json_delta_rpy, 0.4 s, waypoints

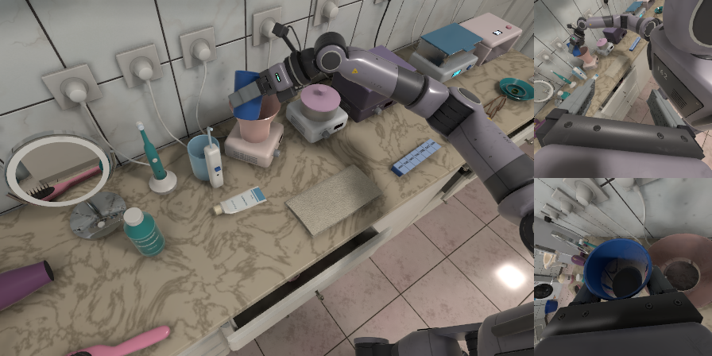R 540 -608 233, 82 -1 -57, -36 -78 -51, 68. L 295 57 446, -15 -84 -52, -80 41 -43, 94. Camera 507 -63 701, -3 -57 -82, -100 0 4

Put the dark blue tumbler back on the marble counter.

{"right": {"position": {"x": -7.4, "y": 25.6, "z": 3.0}, "rotation": {"roll": -1.7, "pitch": 0.2, "yaw": 1.5}, "grip": 0.67}, "left": {"position": {"x": -0.1, "y": 0.1, "z": 0.0}}}
